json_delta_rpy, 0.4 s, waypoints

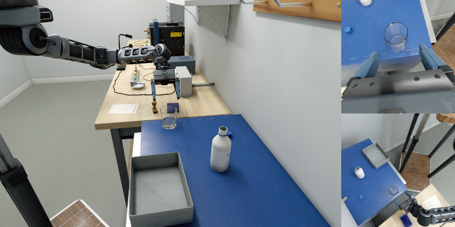R 662 -336 104, -52 -53 -67, -71 70 0, 94. Camera 50 -873 484, 66 56 -50, 63 -77 -3

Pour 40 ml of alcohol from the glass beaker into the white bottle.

{"arm": {"position": {"x": -4.1, "y": -5.9, "z": -4.3}}}
